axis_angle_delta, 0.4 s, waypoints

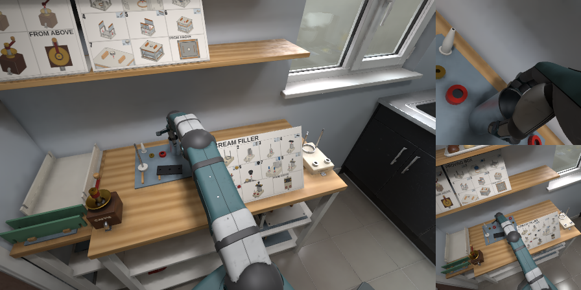R 818 -164 100, 0 0 -100, 97 -23 0, 49, tips 15 13 124, 21 77 125, 4 77 125. Base. Head -36 42. Camera 8 124 805, 61 -44 -67, -58 -81 0

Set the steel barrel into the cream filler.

position: -1.5 0.9 5.5; rotation: 0.05 0.11 0.99 0.5; gripper: 3.4; thumb: 0.1 2.1 -0.4; index: -0.1 -1.4 -0.3; middle: 0.0 -0.8 -0.2
